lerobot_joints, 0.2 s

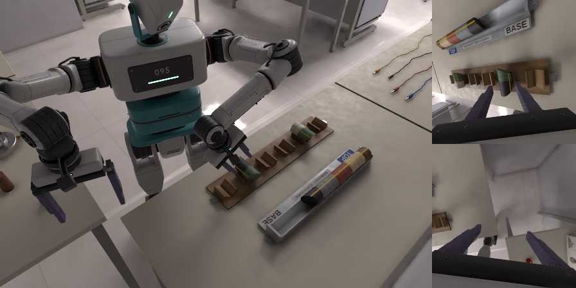R joints 119 41 -103 79 -70 101 -143, 513 -270 259, 0 0 -100, 0 -100 0, 128. L joints 109 18 -113 98 -73 100 92, 399 171 110, -16 45 -88, 28 -83 -48, 62. Torso joints 363. Base. Camera 985 -110 874, -66 22 -72, 34 94 -3
{"right_j1.pos": 119.2, "right_j2.pos": 41.3, "right_j3.pos": -102.8, "right_j4.pos": 78.6, "right_j5.pos": -70.0, "right_j6.pos": 101.0, "right_j7.pos": -143.2, "right_grip.pos": 100, "left_j1.pos": 108.9, "left_j2.pos": 18.4, "left_j3.pos": -113.4, "left_j4.pos": 97.5, "left_j5.pos": -72.6, "left_j6.pos": 99.9, "left_j7.pos": 91.5, "left_grip.pos": 48, "t1.pos": 363.2, "forward.pos": 0.0, "left.pos": 0.0, "turn_left.pos": 0.0}

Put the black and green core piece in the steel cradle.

{"right_j1.pos": 119.2, "right_j2.pos": 41.2, "right_j3.pos": -102.8, "right_j4.pos": 78.6, "right_j5.pos": -70.0, "right_j6.pos": 101.0, "right_j7.pos": -143.2, "right_grip.pos": 100, "left_j1.pos": 108.7, "left_j2.pos": 18.8, "left_j3.pos": -113.6, "left_j4.pos": 98.0, "left_j5.pos": -73.0, "left_j6.pos": 99.5, "left_j7.pos": 91.6, "left_grip.pos": 48, "t1.pos": 363.1, "forward.pos": 0.0, "left.pos": 0.0, "turn_left.pos": 0.0}
